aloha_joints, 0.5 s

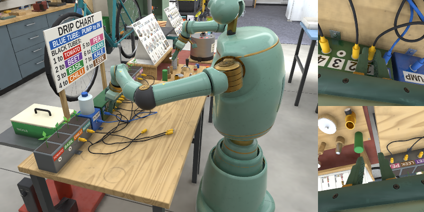R joints 122 86 -102 133 105 -92 76, 455 -360 156, 42 0 -91, 0 100 1, 30. L joints 91 33 -83 85 95 -94 80, 639 181 53, 31 -1 -95, 0 100 0, 13. Torso joints 231. Base. Camera 75 1173 692, 26 -83 -49, -96 -29 -2
[1.594, 0.577, -1.446, 1.476, 1.651, -1.638, 1.402, 0.12, 2.124, 1.498, -1.773, 2.314, 1.835, -1.609, 1.326, 0.27, 0.231, 0.000, 0.000, 0.000]

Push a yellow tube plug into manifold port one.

[1.592, 0.565, -1.440, 1.448, 1.636, -1.625, 1.382, 0.00, 2.123, 1.497, -1.773, 2.311, 1.834, -1.607, 1.324, 0.27, 0.231, 0.000, 0.000, 0.000]
